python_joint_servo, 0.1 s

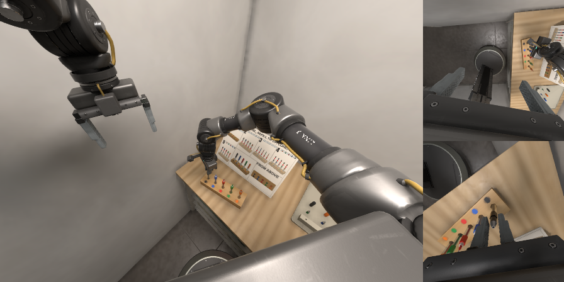R joints 85 8 -119 79 -60 1 60, 537 -104 122, -1 1 -100, 98 22 0, 19. L joints 138 17 -110 109 -69 47 -164, 431 119 543, -8 -2 -100, 25 -97 0, 110. Torso joints 890. Base. Camera 128 -20 787, 67 -17 -72, -24 -97 0
right.servo_j([1.478, 0.141, -2.078, 1.376, -1.039, 0.013, 1.040])
right.gripper.move(0.019)
left.servo_j([2.416, 0.304, -1.922, 1.902, -1.198, 0.818, -2.860])
left.gripper.move(0.110)
torso.move(0.890)
base.move(0.000, 0.000, 0.000)

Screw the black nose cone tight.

right.servo_j([1.519, 0.113, -2.171, 1.387, -0.965, 0.062, 0.570])
